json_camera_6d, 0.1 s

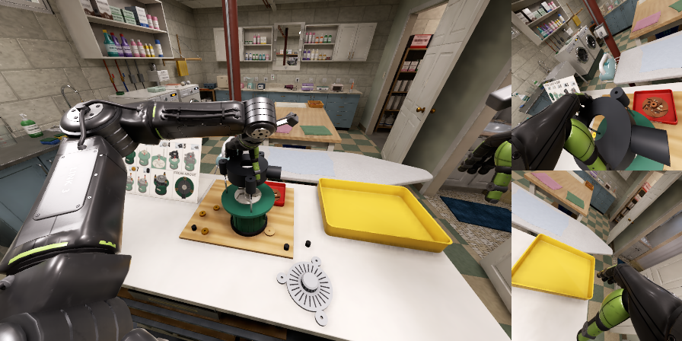R 470 21 359, 0 84 54, 50 -47 73, 96, tips 15 -12 123, 21 106 124, 4 106 125, -13 107 122, -28 104 102. L -29 -12 544, 0 78 62, 47 55 -69, 96, tips 15 25 117, 22 -114 119, 5 -114 122, -12 -110 120, -28 -105 102. Base. Camera 1424, 0 -84 -55
{"right": {"position": [0.470, 0.021, 0.359], "rotation": [-0.867, -0.270, 0.418, 0.498, -0.469, 0.729], "gripper": 0.096, "thumb": [0.015, -0.012, 0.123], "index": [0.021, 0.106, 0.124], "middle": [0.004, 0.106, 0.125], "ring": [-0.013, 0.107, 0.122], "little": [-0.028, 0.104, 0.102]}, "left": {"position": [-0.029, -0.012, 0.544], "rotation": [0.882, -0.291, 0.372, 0.472, 0.547, -0.691], "gripper": 0.096, "thumb": [0.015, 0.025, 0.117], "index": [0.022, -0.114, 0.119], "middle": [0.005, -0.114, 0.122], "ring": [-0.012, -0.110, 0.120], "little": [-0.028, -0.105, 0.102]}, "base": [0.000, 0.000, 0.000]}

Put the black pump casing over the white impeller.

{"right": {"position": [0.470, 0.021, 0.359], "rotation": [-0.867, -0.270, 0.418, 0.498, -0.469, 0.729], "gripper": 0.096, "thumb": [0.015, -0.012, 0.123], "index": [0.021, 0.106, 0.124], "middle": [0.004, 0.106, 0.125], "ring": [-0.013, 0.107, 0.122], "little": [-0.028, 0.104, 0.102]}, "left": {"position": [-0.028, -0.014, 0.543], "rotation": [0.882, -0.291, 0.371, 0.472, 0.547, -0.691], "gripper": 0.096, "thumb": [0.012, -0.027, 0.125], "index": [0.019, -0.073, 0.125], "middle": [0.007, -0.089, 0.124], "ring": [-0.011, -0.103, 0.122], "little": [-0.028, -0.106, 0.101]}, "base": [0.000, 0.000, 0.000]}
